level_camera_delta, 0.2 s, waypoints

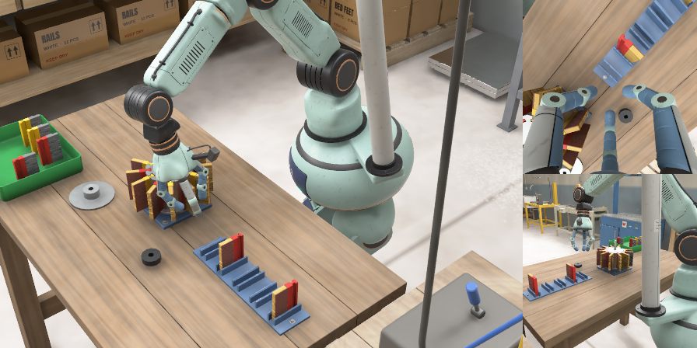R -152 978 1206, 28 96 -3, -60 16 -78, 43, tips 0 -30 146, 26 15 147, -25 15 147. Base. Camera 1120, 0 60 80, 100 0 0

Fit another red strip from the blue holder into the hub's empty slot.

R565515445504467503501t500499500i500500500m501500500 B500500500
